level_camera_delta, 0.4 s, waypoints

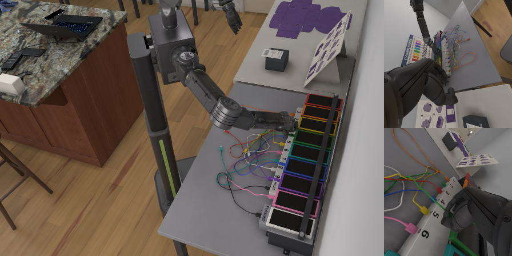R 293 1268 1155, 15 99 -6, 39 0 92, 0, tips 15 30 90, 16 43 92, 6 36 62, -8 34 55, -18 33 50. L 112 1054 1705, 35 94 2, -5 0 100, 15, tips 14 -20 91, 14 -59 92, 6 -37 62, -8 -34 56, -17 -33 50. Base. Camera 1370, -8 71 70, 99 11 0

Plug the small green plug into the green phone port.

R509499497t502516490i504484488m500500495r500500497l501500497 L500500501500500500499t500500500i500500500m500500500r500500499l500500499 B500500500
